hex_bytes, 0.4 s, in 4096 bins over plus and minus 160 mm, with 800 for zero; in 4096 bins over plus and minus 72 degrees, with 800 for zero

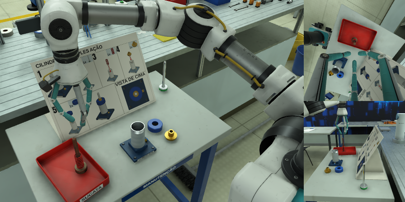R -195 536 557, 0 100 1, -53 -1 85, 28, tips 0 -20 199, 18 10 200, -18 10 199. Camera 742, 2 64 77, 100 -2 0

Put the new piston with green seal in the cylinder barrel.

3C6A1A7F58077FD878D6C800800800800800800800800800
